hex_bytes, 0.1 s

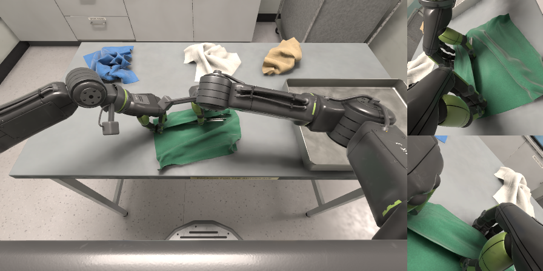R -16 490 384, 0 100 0, -22 0 97, 43, tips 16 15 124, 21 71 125, 3 75 126, -13 72 121, -27 69 109. L -137 487 328, 1 100 0, -91 1 -42, 0, tips 16 -42 125, 26 -49 125, 7 -46 125, -11 -43 56, -22 -42 51. Base. Head 0 58. Camera 1326, 0 85 53, 100 0 0

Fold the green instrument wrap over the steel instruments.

800800800800800800B558008008008008008008008008008008008008008008007EE7EA80D800800800FFF800800800800800800800800800800800800800800800800800800800800
